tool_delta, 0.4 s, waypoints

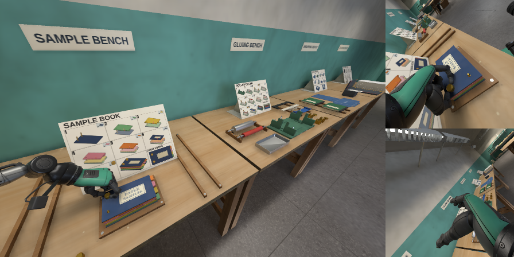R 302 -123 93, -52 -8 85, 84 -20 50, 96, tips 15 -12 123, 21 106 124, 4 106 125, -13 107 122, -28 104 102. L -307 470 276, 1 100 1, -90 1 -43, 4, tips 7 -33 107, 30 -60 108, 6 -45 70, -10 -42 62, -21 -40 56. Base. Camera 1336, 1 53 85, 100 -1 0

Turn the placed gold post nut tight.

R500500500 L500500500499499499507t506504500i494495500m500500499r500500499l500500500 B500500500
